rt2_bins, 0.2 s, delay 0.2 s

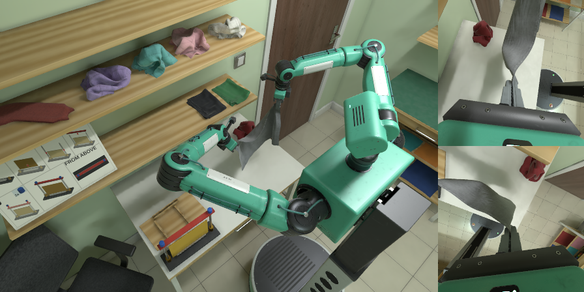R 543 -188 450, -1 0 -100, 54 -84 0, 2. L 557 81 338, 3 -52 -86, -100 -4 -1, 2. Base. Camera -85 673 1405, 50 -39 -77, -63 -78 -1

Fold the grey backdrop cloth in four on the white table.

0 126 124 120 130 127 150 255 127 130 131 141 128 125 255 128 128 128
